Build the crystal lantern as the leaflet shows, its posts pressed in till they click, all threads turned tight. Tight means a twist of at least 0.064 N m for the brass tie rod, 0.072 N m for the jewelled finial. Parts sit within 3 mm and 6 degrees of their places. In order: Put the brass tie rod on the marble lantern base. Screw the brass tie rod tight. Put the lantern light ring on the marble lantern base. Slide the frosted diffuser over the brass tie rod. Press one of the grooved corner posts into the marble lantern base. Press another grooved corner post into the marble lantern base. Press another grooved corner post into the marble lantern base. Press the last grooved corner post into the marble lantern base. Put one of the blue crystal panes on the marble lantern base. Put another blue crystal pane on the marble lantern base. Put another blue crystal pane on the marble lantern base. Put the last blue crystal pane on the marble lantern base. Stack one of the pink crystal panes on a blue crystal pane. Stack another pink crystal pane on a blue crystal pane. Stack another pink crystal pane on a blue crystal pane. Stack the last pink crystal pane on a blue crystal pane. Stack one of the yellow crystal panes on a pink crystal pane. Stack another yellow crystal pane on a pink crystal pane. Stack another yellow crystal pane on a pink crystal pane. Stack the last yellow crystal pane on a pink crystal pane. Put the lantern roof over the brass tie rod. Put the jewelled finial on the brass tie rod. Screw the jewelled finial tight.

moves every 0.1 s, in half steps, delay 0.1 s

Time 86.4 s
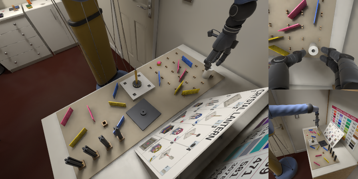C552 R597622380500600500584500555046t500465676i515534678m485533678e495499378

R497534501
R499530504
R499518504
R499506504499498497500
hold
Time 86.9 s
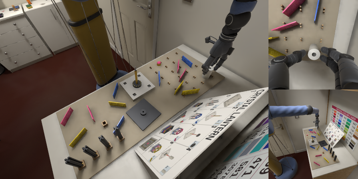C552 R596630379499600500584500555046t500465676i515534678m485533678e495504379

hold
Rt500504500i500496500m500496500
Rt500505500m500495500
Ri500495500m500495500
Rt500505500i500496500m500495500
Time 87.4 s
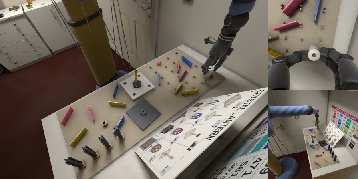C552 R596631379500600500583500556040t500468676i515531678m485530678e495504379

Rt500504500i500496500m500495500
Rt500504500i500496500m500495500
Rt500504500i500496500m500495500
Rt500499500i500501500m500495500
Rt500502499i500498499m500498499
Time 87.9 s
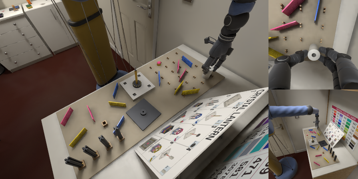C552 R596631379500600500583500556029t500473677i515526678m485524678e494504379

Rt500508497i500494498m500495498
Rt500512497i500492498m500494498
Rt500509497i500494498m500495498
Rt500509497i500493498m500493498
Ri500492498
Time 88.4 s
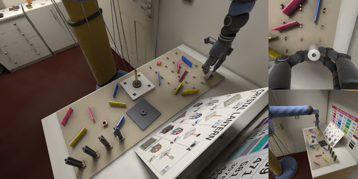C552 R596631379500600500583500556027t500475676i515526678m485523678e494504379

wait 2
R499484504
R499472504
R491456501
R477450499
R454448497t500509497e466466461
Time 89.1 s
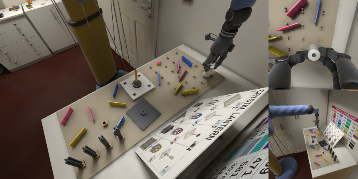C552 R595625379501600500583500556027t500475676i515526678m485523678e493501377

R431452496t500510497i500491498m500492498
R411454490t500511496i500490497m500491497
R399458490t500513496i500489497m500489497e426454436
R392456489e423442439
R392456491i500489497
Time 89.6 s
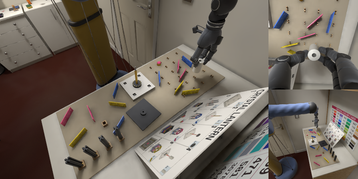C552 R574613377501600499583500556026t500475676i515525678m485522678e476490361

R392458491
R392458489
R390458488503502503500e408472455
R390458488e415452464
R392456489e414444468
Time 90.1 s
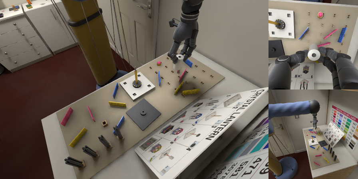C552 R546603374501600500584499555026t500475676i515525678m485522678e451480346

R394456490e409458470
R392458489e403470472
R390460490
R392456489
R397460489
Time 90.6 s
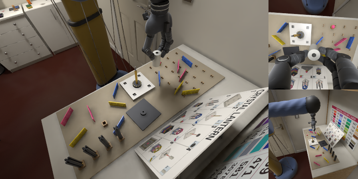C552 R518592371501600500584499555026t500475676i515525678m485522678e425469338

R405468490
R419476493e421494492
R439492495e441496496
R458506498
R477516499
